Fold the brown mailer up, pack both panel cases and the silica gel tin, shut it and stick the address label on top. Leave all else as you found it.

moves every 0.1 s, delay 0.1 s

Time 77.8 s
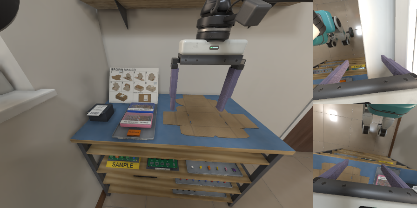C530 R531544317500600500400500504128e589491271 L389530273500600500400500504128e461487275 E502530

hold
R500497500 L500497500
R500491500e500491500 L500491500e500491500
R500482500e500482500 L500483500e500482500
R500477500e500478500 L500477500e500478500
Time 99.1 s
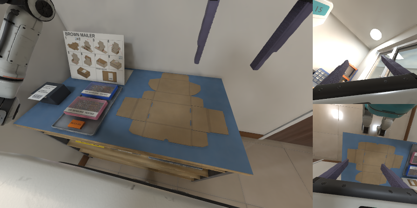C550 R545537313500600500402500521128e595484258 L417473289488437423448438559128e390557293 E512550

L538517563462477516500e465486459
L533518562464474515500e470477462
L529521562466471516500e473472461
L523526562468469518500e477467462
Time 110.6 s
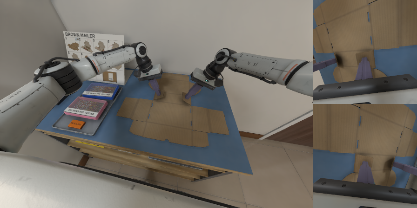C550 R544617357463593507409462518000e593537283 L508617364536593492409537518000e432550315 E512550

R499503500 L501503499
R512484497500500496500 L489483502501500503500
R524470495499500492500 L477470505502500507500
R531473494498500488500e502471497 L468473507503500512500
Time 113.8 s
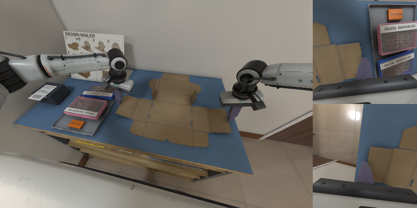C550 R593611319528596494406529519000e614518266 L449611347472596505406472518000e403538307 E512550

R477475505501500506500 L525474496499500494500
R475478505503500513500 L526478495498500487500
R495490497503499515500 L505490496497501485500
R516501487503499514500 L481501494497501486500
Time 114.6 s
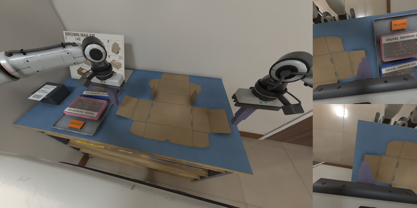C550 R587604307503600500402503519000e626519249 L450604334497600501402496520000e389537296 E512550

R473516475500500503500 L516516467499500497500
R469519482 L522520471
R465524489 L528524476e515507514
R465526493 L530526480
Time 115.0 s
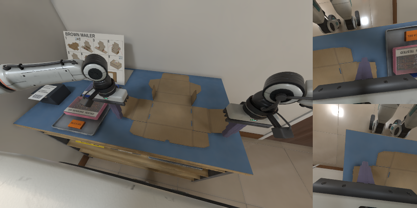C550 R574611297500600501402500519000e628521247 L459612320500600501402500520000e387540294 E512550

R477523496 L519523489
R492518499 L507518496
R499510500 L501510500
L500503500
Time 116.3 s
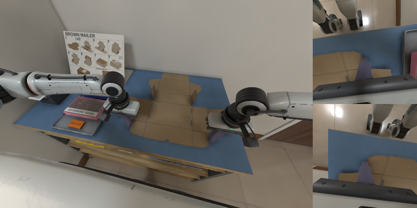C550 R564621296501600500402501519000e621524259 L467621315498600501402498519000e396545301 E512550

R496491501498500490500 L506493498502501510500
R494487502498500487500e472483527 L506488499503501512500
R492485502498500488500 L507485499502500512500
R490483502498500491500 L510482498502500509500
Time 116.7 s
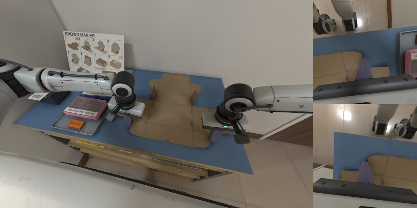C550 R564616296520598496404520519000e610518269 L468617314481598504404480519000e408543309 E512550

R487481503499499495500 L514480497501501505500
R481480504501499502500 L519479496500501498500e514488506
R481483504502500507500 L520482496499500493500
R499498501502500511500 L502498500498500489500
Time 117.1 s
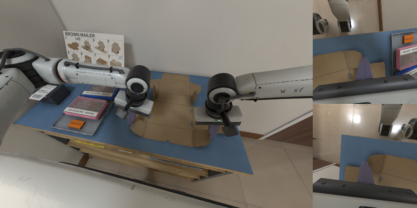C550 R561609296527596494406528518000e605514272 L471609314472596506406472518000e415539312 E512550

R519515497502500512500 L482516504497501488500
R520527497503500510500 L480527504498501489500
R511531498502500508500 L488530502499500492500
R501522500501500505500 L498522501499500496500
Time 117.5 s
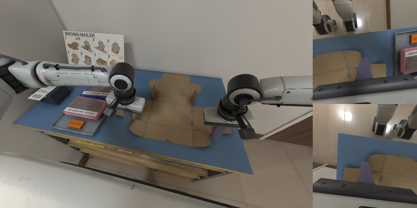C550 R565615295511599498403511519000e619521262 L467615314489599503403488519000e399543304 E512550

R494508502 L507508500
R491493502500500499500e490492509 L510493498
R490483502 L509483498
R485478503501500504500 L515478497499500496500
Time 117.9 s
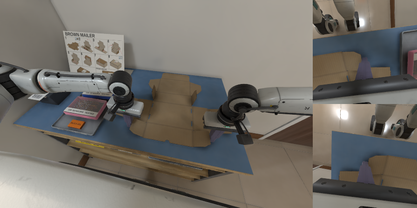C550 R563618296509600498402510519000e617521263 L469618314490600502402490519000e401544305 E512550

R480478504503500510500 L520478496498500490500
R478483504503500515500 L523483495497500485500
R476488504503500517500 L524488495497500483500
R473494505503500518500 L526494495497500483500e486501491
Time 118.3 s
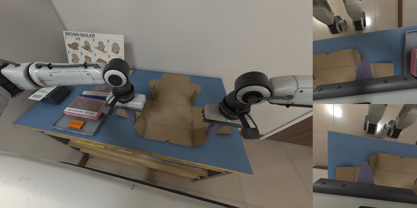C550 R555609297496600501402496519000e620519259 L477609312504600499402504519000e399542304 E512550

R471499506503500518500 L529499494497500483500e491505493
R468507507503500516500 L532507494497500483500
R467515507503500514500 L533516494497500485500
R473523506502500509500 L527523495498500491500
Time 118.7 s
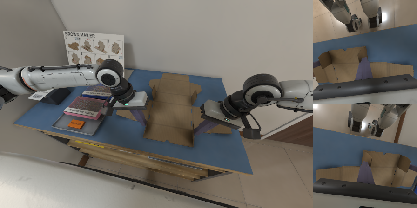C550 R540610300468595506407468518000e623528257 L491610310532595494407533518000e396547301 E512550

R481525504e489512516 L519525496
R490517501e491504512 L510517498
R499503500500500499500 L501503500500500501500
R512483498500500496500 L488484502501500504500
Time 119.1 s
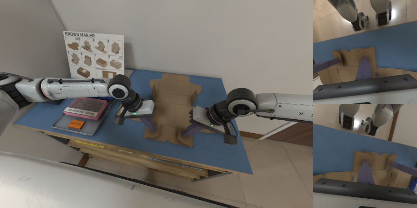C550 R534618301463593507409463518000e620531261 L498618308537593493409537518000e399552302 E512550

R525469495499500493500 L476470505502500508500
R532473493497500488500 L467473506502500512500
R534484492496500484500 L465483509503500515500
R521483490499500488500 L472484519504500513500
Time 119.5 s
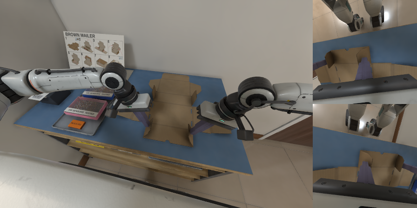C550 R545608299477597505405476519000e622523258 L487608311523597496405524519000e397544302 E512550

R503477486501501493500 L483479529504500508500
R486476486503501497500e491480503 L494477537504499504500
R473480489504500499500 L501480543504499502500e513487509
R465489492504501501500 L507487546504500501500e517491510
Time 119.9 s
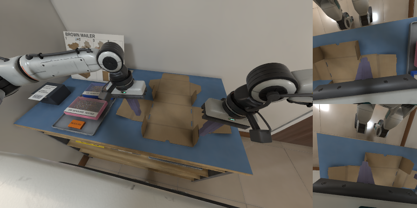C550 R545599295485599507403484519000e620516257 L481600322514599501403513519000e399539304 E512550

R460496495504501502500 L510494549504500501500e521494513
R458502497505500502500 L511499550503500500500
R456505498505501502500 L512501551503499500500
R455506498505501502500 L512502551504499500500
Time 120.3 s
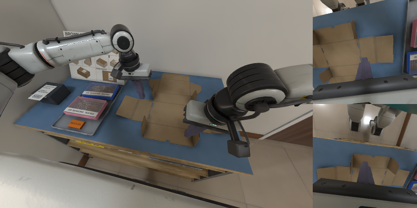C550 R526597292484598516404482519000e605510271 L486596346512599506403511519000e412536311 E512550

R455505498505501502500 L512502552505500500500
R456506498504501502500e456496523 L513503551504500500500
R456507499505501502500 L514505549504499501500
R458511502505500502500 L515511542505499501500
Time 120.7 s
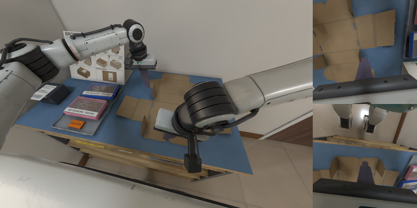C550 R506599291483596523404479519000e585509282 L491597369512599510402510519000e428537315 E512550

R459517505504500502500 L516518532504500500500
R460523509504501502500 L518528522504500499500
R464526511504501502500 L519534513e522513500
R479517507 L512523505
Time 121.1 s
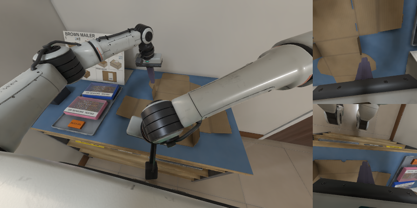C550 R489606293482594528405476519000e570514287 L498605380512598514402509519000e438540316 E512550

L505507501
R501500501 L501501500
hold
R501501501
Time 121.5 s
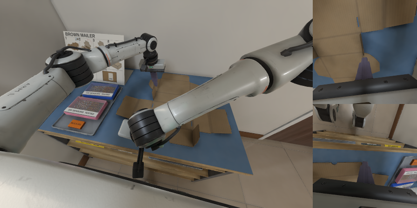C550 R484611295481593530405474519000e564517289 L501611382512598515402509519000e442542316 E512550

hold
hold
R501500501
hold
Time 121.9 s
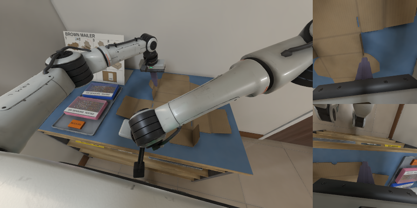C550 R484611295481593530405474519000e564517289 L501611382512598515402509519000e442542316 E512550

hold
hold
R502503505 L499502494
R504504510 L499503488
R503499510501500500500 L499499487
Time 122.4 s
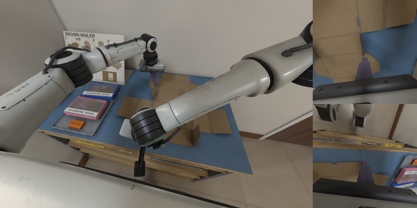C550 R485612296481593530405474519000e565518289 L501611381512598515402509519000e441543316 E512550

R503492510502500500500 L498491488498500501500
R504486514504501499500 L498487485496501501500
R505483518505502499500 L497486483495501501500
R505484523506502499500 L496487479495500501500
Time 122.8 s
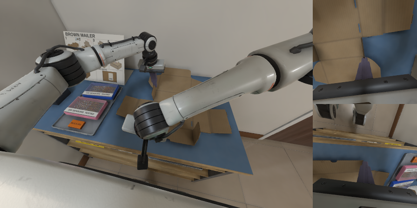C550 R486608300481593533405474518000e567515288 L500606376512598514402509519000e435540316 E512550

R506486525506502498500 L497489476494501501500
R507489526505502498500 L496492475494501502500
R507493526504502499500 L495495474494501502500
R507495527505502499500 L495498473494501501500e489496499
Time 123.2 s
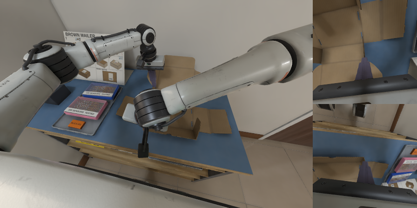C550 R488602309482590539405474518000e569512287 L498600367511599509402509519000e431538316 E512550

R507498526505502498500 L495500473494500501500
R507499525504502498500 L494503473495500502500
R507500525503502499500 L495505474495501501500
R506503522503502499500 L495507475495501501500
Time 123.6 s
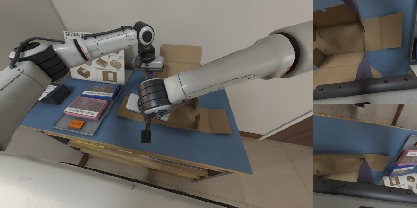C550 R490599318484588544405474518000e570511287 L496598358509599504402508519000e426537315 E512550

R505505518503501498500e497501501 L495507475
R505506514503501498500e497500501 L495508475497500501500
R504506512e498502501 L495508478
R503505508 L497506487
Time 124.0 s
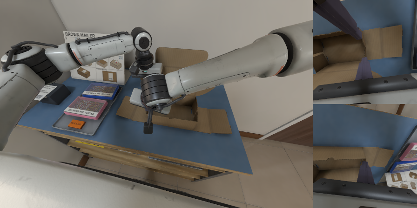C550 R492600326486586548405474518000e570512287 L495601347509600500402509519000e421539314 E512550

hold
L499505497
hold
L499505497
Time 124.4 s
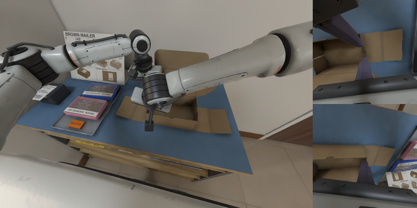C550 R492600328486586549405474519000e570512287 L494601344509600500402509519000e419539313 E512550

L498504492
L497504487
R500503499500500500500 L497507485
L497511485
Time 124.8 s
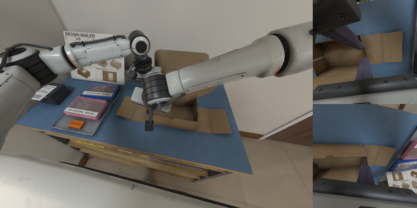C550 R492600328486586549405474519000e570512287 L493601341509600500402509519000e418539313 E512550

L498513492
L500516497
L500516498
hold
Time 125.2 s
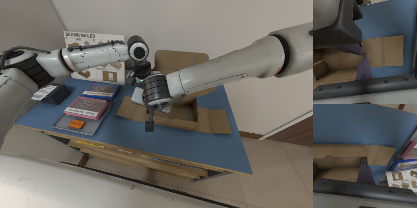C550 R492600328486586550405474519000e570512287 L493604338509600501402509519000e416541313 E512550

hold
R507491486497499499500
R517479473494498499500
R528479476493498498500
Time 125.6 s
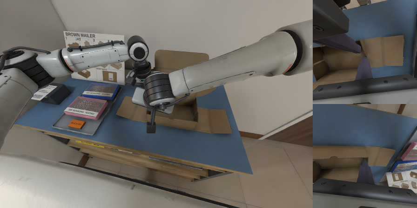C550 R496595322486588546405475518000e575508285 L493604338509600501402509519000e416541313 E512550

R537486484492499497500
R543492492491499497500
R548497496491499497500
R551498498491499496500e539500480
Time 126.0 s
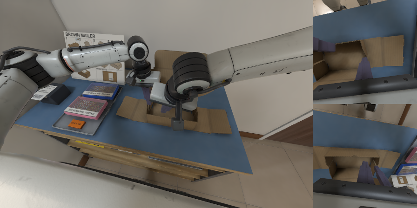C550 R512591317488592537404480519000e587506280 L493604338509600501402509519000e416541313 E512550

R551498499491499496500e535500479
R550499499491499496500e533503479
R550501501492499497500e529506480
R549503504493499498500
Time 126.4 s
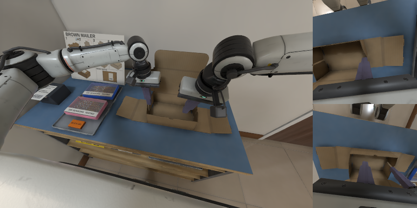C550 R534590316492597524403487519000e604507271 L493604338509600501402509519000e416541313 E512550

R548505506494499500500
R547507508496499502500
R546508510498500504500
R545510512499500505500
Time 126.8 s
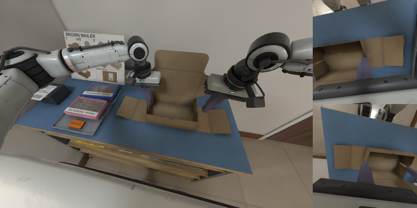C550 R558593319489598517403486519000e620515257 L493604338509600501402509519000e416541313 E512550

R545511514499499505500e518515479
R545511514498499505500e513512483
R545511514498500504500
R545512513498500504500
